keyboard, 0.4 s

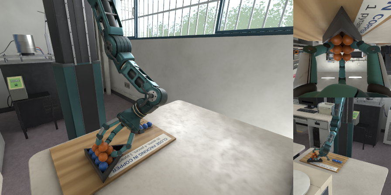R -132 328 390, -62 57 -54, 36 -41 -84, 54, tips 0 -33 152, 29 17 152, -33 19 152. Base. Camera 396, 0 35 94, 100 -1 0

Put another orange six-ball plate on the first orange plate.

> f3 z3 thumb 0 -13 3 index 13 7 4 middle -14 6 4
